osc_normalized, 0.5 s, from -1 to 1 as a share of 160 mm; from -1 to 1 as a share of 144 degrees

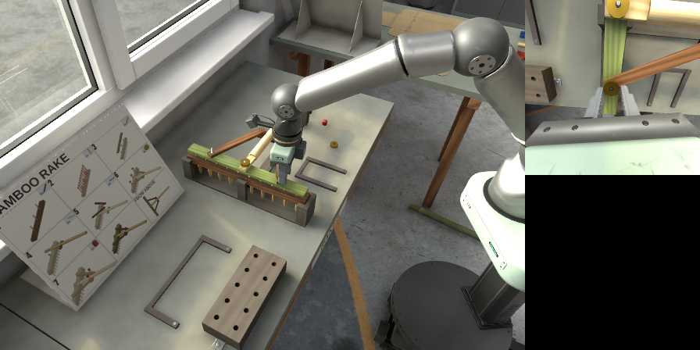R 628 -88 134, 0 0 -100, -40 -92 0, 27. Camera 743 625 878, -6 -69 -72, -100 8 0

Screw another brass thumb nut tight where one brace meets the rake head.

[0.132, -0.015, -0.006, 0.000, 0.000, 0.000, 0.51]
